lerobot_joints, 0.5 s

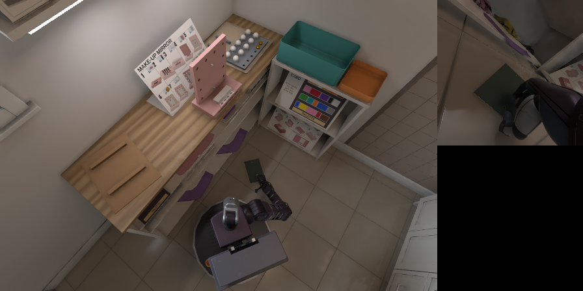R joints -17 40 -12 76 5 -10 41, 349 -378 15, 16 -2 -99, 98 -13 16, 10, tips 14 23 90, 15 56 92, 5 37 63, -8 34 56, -17 33 50. Torso joints 72. Base. Camera -65 57 1817, 41 -12 -90, -35 -93 -4
{"j1.pos": -17.4, "j2.pos": 40.1, "j3.pos": -12.3, "j4.pos": 76.3, "j5.pos": 5.1, "j6.pos": -10.4, "j7.pos": 41.3, "grip.pos": 13, "thumb_x.pos": 14.3, "thumb_y.pos": 23.2, "thumb_z.pos": 90.4, "index_x.pos": 14.6, "index_y.pos": 55.6, "index_z.pos": 91.8, "middle_x.pos": 5.5, "middle_y.pos": 36.6, "middle_z.pos": 62.6, "ring_x.pos": -8.3, "ring_y.pos": 33.5, "ring_z.pos": 55.9, "little_x.pos": -17.5, "little_y.pos": 32.8, "little_z.pos": 49.9, "t1.pos": 72.3, "forward.pos": 0.0, "left.pos": 0.0, "turn_left.pos": 0.0}

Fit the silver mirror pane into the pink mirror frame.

{"j1.pos": -17.4, "j2.pos": 37.4, "j3.pos": -10.6, "j4.pos": 73.4, "j5.pos": 3.0, "j6.pos": -7.1, "j7.pos": 40.2, "grip.pos": 13, "thumb_x.pos": 14.3, "thumb_y.pos": 22.8, "thumb_z.pos": 90.1, "index_x.pos": 13.9, "index_y.pos": 55.4, "index_z.pos": 91.1, "middle_x.pos": 5.5, "middle_y.pos": 36.6, "middle_z.pos": 62.8, "ring_x.pos": -8.4, "ring_y.pos": 33.6, "ring_z.pos": 56.3, "little_x.pos": -17.2, "little_y.pos": 32.8, "little_z.pos": 49.9, "t1.pos": 72.3, "forward.pos": 0.2, "left.pos": 0.2, "turn_left.pos": 0.0}
